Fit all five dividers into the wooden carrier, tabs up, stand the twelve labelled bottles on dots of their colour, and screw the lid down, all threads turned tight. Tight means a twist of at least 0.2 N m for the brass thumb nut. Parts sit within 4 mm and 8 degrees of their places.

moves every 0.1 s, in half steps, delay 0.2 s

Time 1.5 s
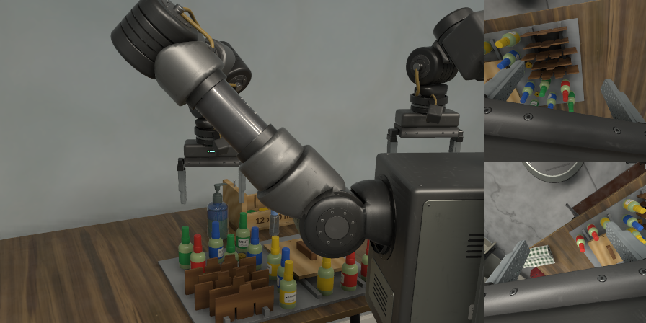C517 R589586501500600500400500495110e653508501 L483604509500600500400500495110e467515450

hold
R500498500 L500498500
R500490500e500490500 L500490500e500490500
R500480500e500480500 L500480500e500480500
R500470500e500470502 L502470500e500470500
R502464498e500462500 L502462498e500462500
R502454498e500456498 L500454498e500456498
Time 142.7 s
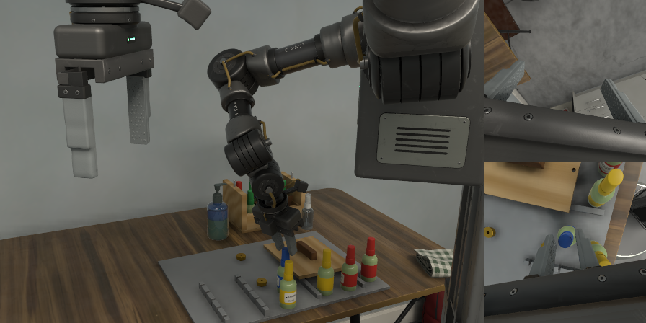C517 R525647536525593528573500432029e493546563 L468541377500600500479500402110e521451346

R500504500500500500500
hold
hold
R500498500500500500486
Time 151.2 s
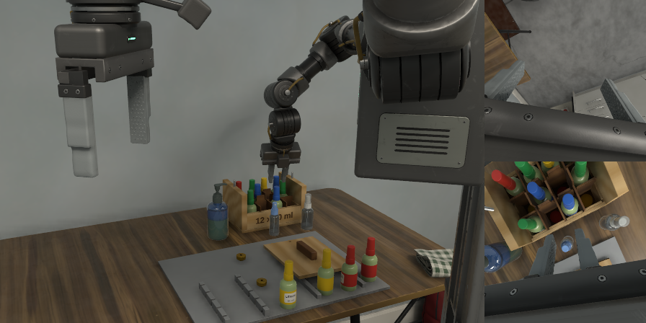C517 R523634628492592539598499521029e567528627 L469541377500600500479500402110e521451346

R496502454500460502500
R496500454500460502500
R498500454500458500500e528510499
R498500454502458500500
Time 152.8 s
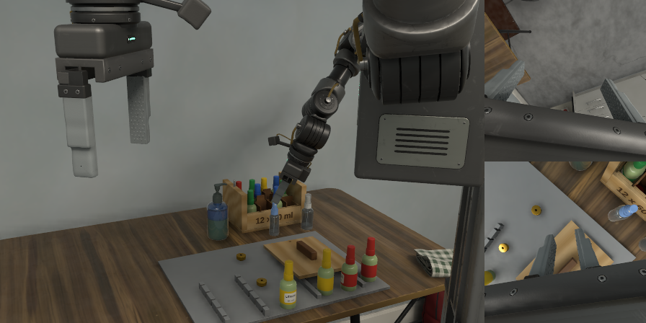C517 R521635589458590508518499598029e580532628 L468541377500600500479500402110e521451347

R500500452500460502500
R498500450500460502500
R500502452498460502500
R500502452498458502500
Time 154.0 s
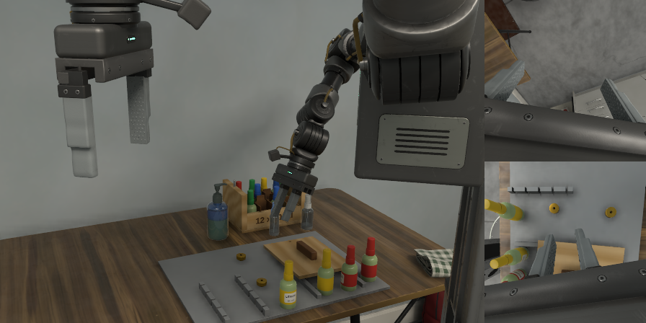C517 R522635559465589470435500576029e572537626 L468541377500600500479500402110e521451347

R502500454500460502500
R502500454498460502500
R504500454498460500500e447506488
R506502454498460500500e441506484
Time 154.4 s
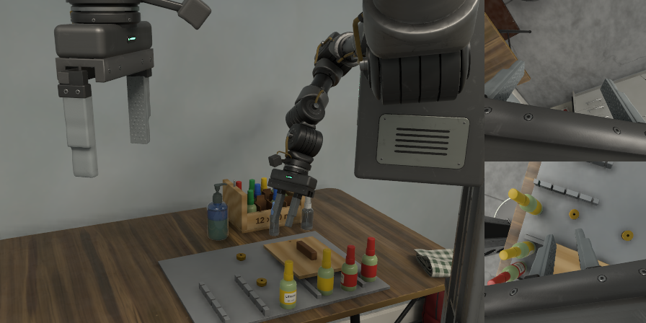C517 R522636549474588461415499553029e564539625 L468541377500600500479500402110e521451347

R504502454498458500500
R506502454498458500500
R504500456500460500500
R506500456500460500500
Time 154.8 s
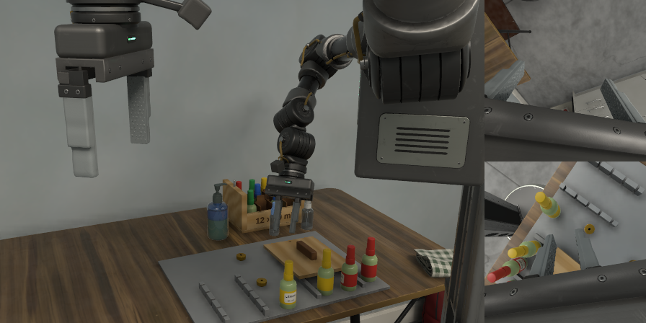C517 R523636539487588454404500526029e553541622 L468541377500600500479500402110e521451346

R504500456498460500500
R504500456498458500500
R506502456498458498500
R506502456498460498500
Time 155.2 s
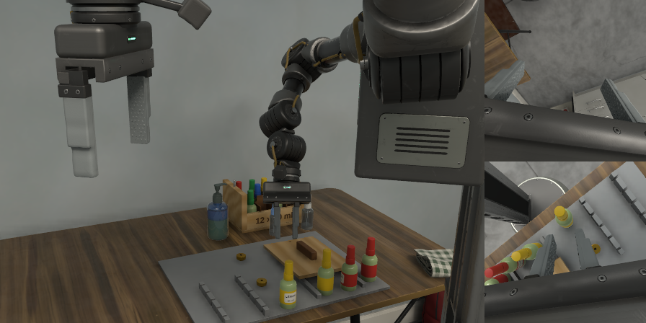C517 R524636530501587451400499498029e541543617 L469541377500600500479500402110e521451346

R504504458498460500500
R505510462500464500500e434506451
R505518472500472500500
R503520482500482500500
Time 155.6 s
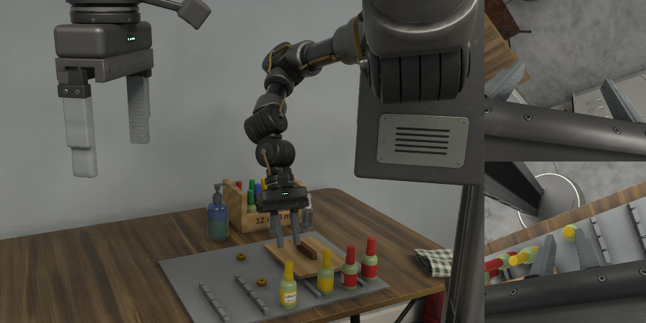C517 R525637521515587452405499469029e527545608 L468541377500600500479500402110e521451346

R502514492
R500504498500498500500
hold
hold
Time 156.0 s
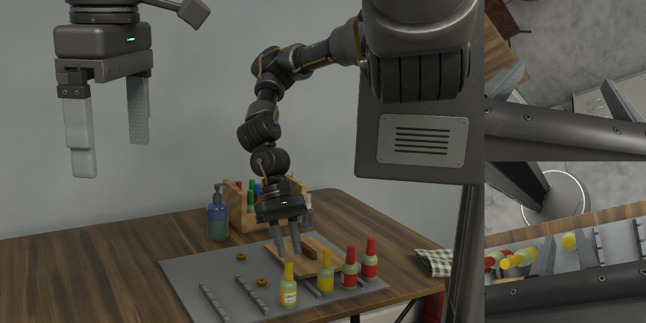C517 R526640518521587455409500458029e520547602 L468541377500600500479500402110e521451346

R500504500
R500524500
R500544502
R500550502
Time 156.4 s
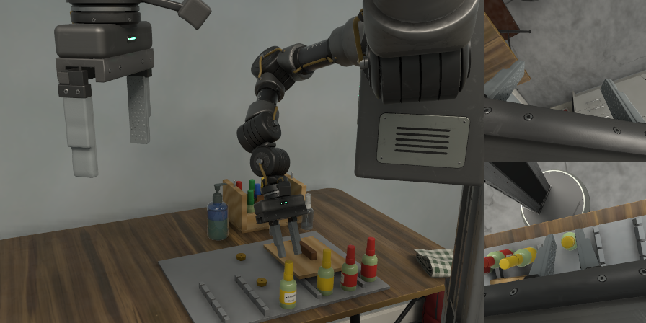C517 R526641518520587455409500458029e520547602 L468541377500600500479500402110e521451346

R500542500
R500524500
R500508500500500500500
hold
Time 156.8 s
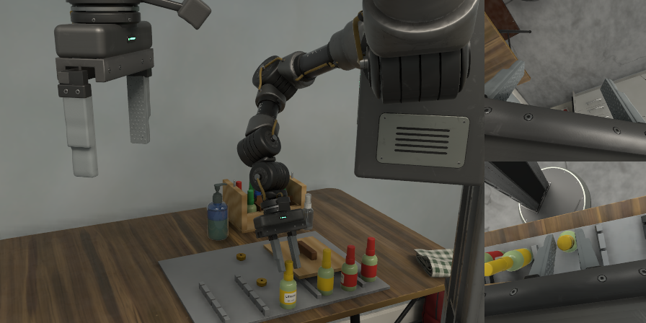C517 R526650518521587454409500458029e521553600 L468541377500600500479500402110e521451346

hold
hold
R500500500500500500486
hold
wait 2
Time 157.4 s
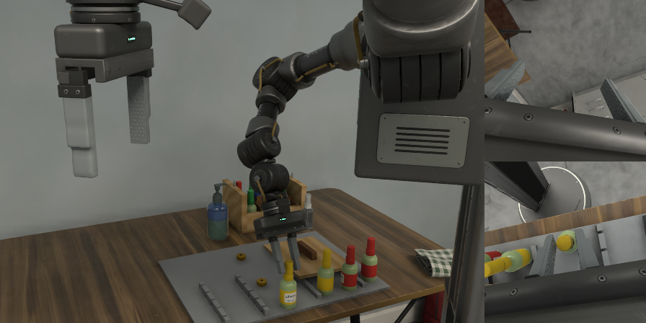C517 R526650518521587455409500458029e521554599 L468541377500600500479500402110e521451346

hold
hold
R500490500500500500495
R500472500
R498448502
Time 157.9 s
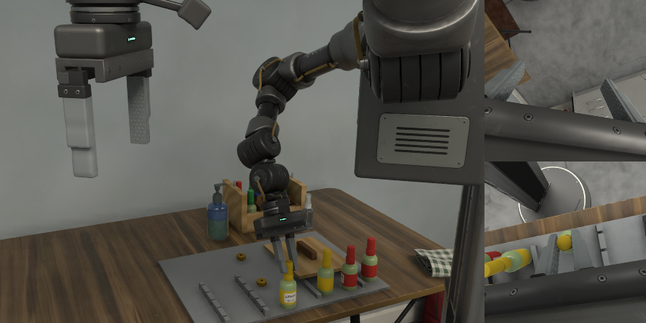C517 R526650518521587455409500458019e521554599 L468541377500600500479500402110e521451346

R498426504
R495420520500508500500
R488428551500520500500e544434558
R483444581498530498500e579440573
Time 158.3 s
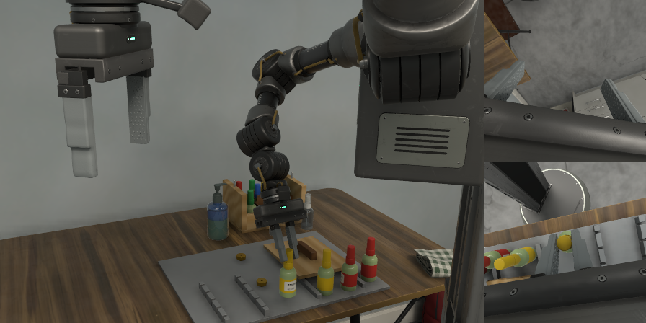C517 R526641518521587455409500458019e520548602 L468541377500600500479500402110e521451346

R480462601498536498500e599446574
R476476609500538500500
R476482609500540500500
R474484607500540500500
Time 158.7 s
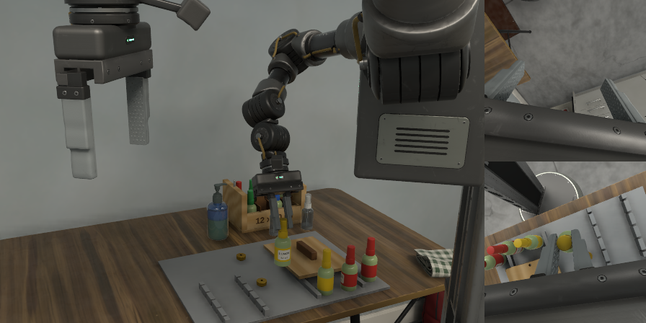C517 R522629533512586451403500476019e534535615 L468541377500600500479500402110e521451346

R474486607500540500500
R472488611502540500500
R474488611502540500500
R474486611502540500500
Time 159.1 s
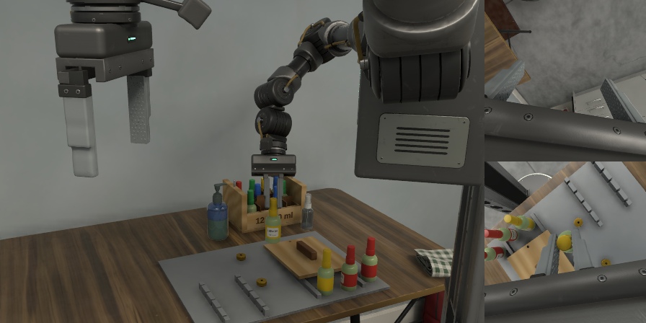C517 R517625555498586449400500505019e556529625 L468541377500600500479500402110e521451346

R474486611500540500500
R474486609500538500500
R474486611500540500500
R474486611502540500500
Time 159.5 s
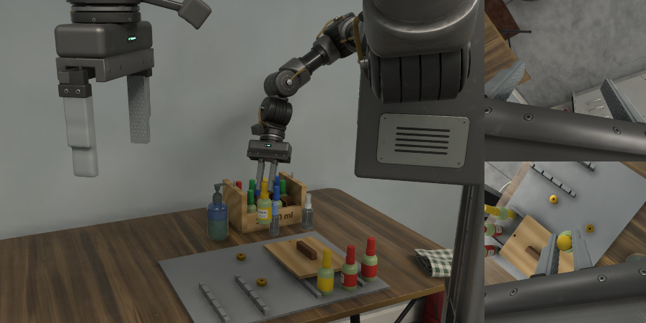C517 R511622579484586452406500533019e571526628 L469541377500600500479500402110e521451346

R476486613502540500500
R476486611502540500500
R476486613500540502500e512490502
R476486613500540502500
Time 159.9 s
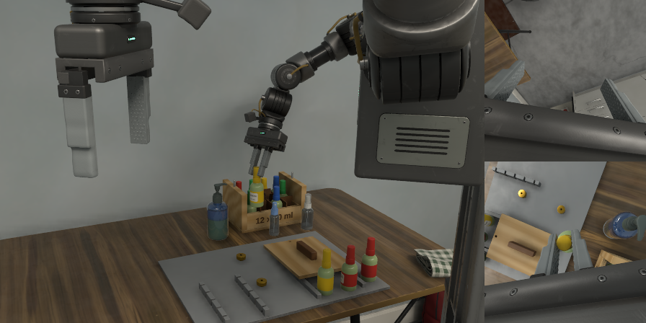C517 R506619602471586459419501558019e579524628 L468541377500600500479500402110e521451346

R474486613502540500500
R476490609502540500500
R478496607502538500500
R483506587500530500500
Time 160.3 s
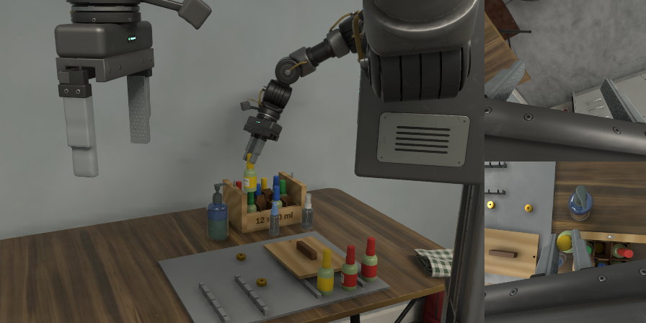C517 R501616625460586469439500579019e580523628 L469541377500600500479500402110e521451346

R488516555500518500500
R493518526502510500500
hold
R500502500
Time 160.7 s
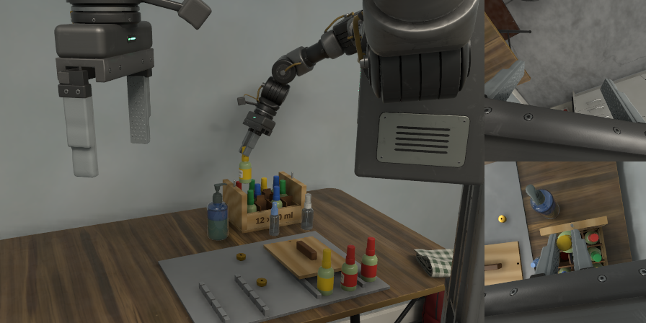C517 R498617643454586478457501590019e576524628 L468541377500600500479500402110e521451346

hold
hold
R500520500
R500540502
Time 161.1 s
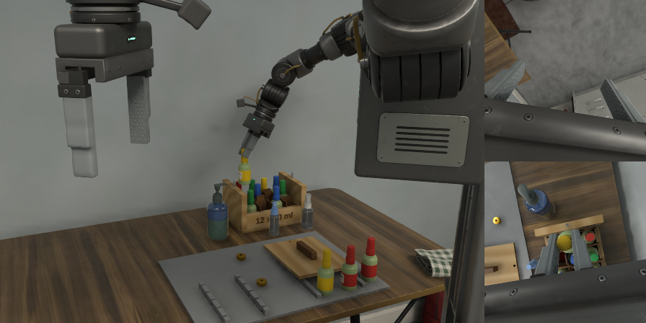C517 R497619644454586479459500591019e575525628 L468541377500600500479500402110e521451346

R500550500
R500544500
R500538500
R502530502
